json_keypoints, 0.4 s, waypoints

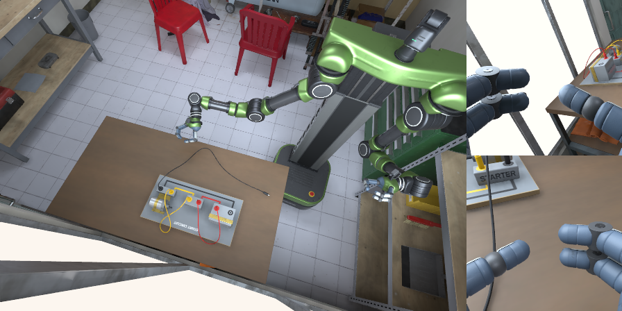R 428 -785 955, 89 -24 -39, -23 -97 8, 24, tips 0 -21 129, 12 20 131, -12 20 131. L 414 136 1156, 69 -70 18, -55 -67 -50, 24, tips 0 21 129, 12 -20 131, -12 -20 131. Base. Camera 906 -330 2095, -40 -13 -91, -38 92 4
{"right": {"points": [321.5, -755.6, 1002.0, 433.1, -763.4, 953.3, 423.1, -805.7, 956.8], "thumb": [0.0, -20.8, 129.2], "index": [11.5, 19.9, 130.8], "middle": [-11.5, 20.0, 130.8]}, "left": {"points": [331.7, 220.2, 1135.0, 402.4, 121.4, 1145.5, 426.5, 150.7, 1167.5], "thumb": [0.0, 20.9, 129.5], "index": [11.5, -20.4, 131.1], "middle": [-11.5, -19.8, 130.8]}, "base": [0.0, 0.0, 0.000]}

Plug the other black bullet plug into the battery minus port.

{"right": {"points": [321.8, -756.1, 1001.6, 433.4, -763.7, 952.8, 423.4, -806.2, 956.2], "thumb": [0.0, -20.1, 129.8], "index": [11.5, 20.0, 130.2], "middle": [-11.5, 20.2, 130.2]}, "left": {"points": [331.9, 219.7, 1135.1, 402.7, 121.0, 1145.5, 426.7, 150.2, 1167.5], "thumb": [0.0, 20.9, 129.4], "index": [11.5, -20.4, 131.0], "middle": [-11.5, -19.9, 130.8]}, "base": [23.5, 57.2, -0.080]}
